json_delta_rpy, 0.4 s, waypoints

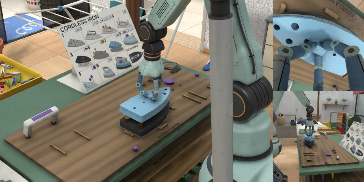R 358 -38 126, 0 1 -100, 2 100 1, 18, tips 0 -16 146, 16 9 146, -14 8 146. Base. Camera -476 990 912, 57 -65 -50, -75 -66 0

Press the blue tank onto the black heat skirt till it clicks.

{"arm": {"position": {"x": -0.1, "y": -0.9, "z": -15.7}, "rotation": {"roll": 0.4, "pitch": 0.1, "yaw": 0.0}, "grip": 0.02, "thumb": {"thumb_x": 0.0, "thumb_y": 13.9, "thumb_z": -7.0}, "index": {"index_x": -20.0, "index_y": -11.5, "index_z": -11.9}, "middle": {"middle_x": 18.8, "middle_y": -10.0, "middle_z": -10.9}}, "base": {"forward": 0.1, "left": 0.0, "turn_left": 0.0}}
